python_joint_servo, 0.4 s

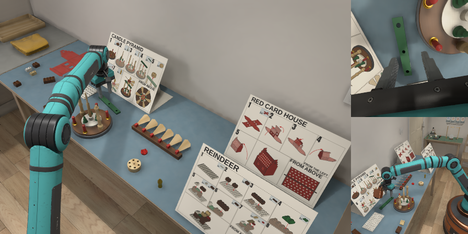R joints -18 33 67 0 81 -51, 924 286 102, 0 -1 -100, -94 35 0, 46. Base. Camera -66 -524 1081, 68 29 -68, 40 -91 1
arm.servo_j([-0.322, 0.568, 1.167, -0.005, 1.405, -0.889])
arm.gripper.move(0.046)
base.move(0.000, 0.000, 0.000)

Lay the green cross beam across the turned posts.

arm.servo_j([-0.322, 0.636, 1.158, 0.001, 1.336, -0.803])
